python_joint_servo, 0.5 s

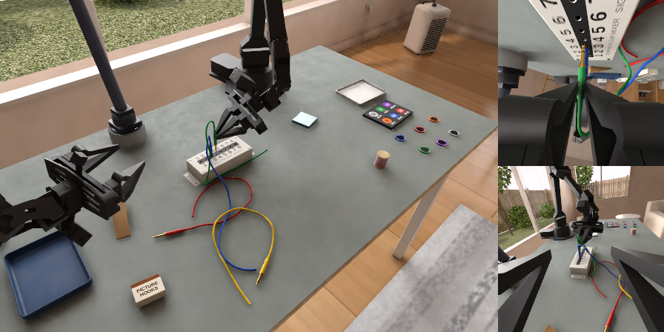R joints 20 3 125 92 77 56, 321 -162 978, -15 98 -12, 99 14 -6, 66. L joints 36 12 124 81 59 -129, 267 107 859, -29 -84 -46, 95 -32 0, 7. Camera 797 -364 1395, -50 55 -67, 73 68 2
right.servo_j([0.354, 0.045, 2.184, 1.603, 1.336, 0.982])
right.gripper.move(0.066)
left.servo_j([0.627, 0.208, 2.169, 1.418, 1.033, -2.259])
left.gripper.move(0.007)

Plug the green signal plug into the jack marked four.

left.servo_j([0.628, 0.222, 2.170, 1.424, 1.032, -2.275])
left.gripper.move(0.002)
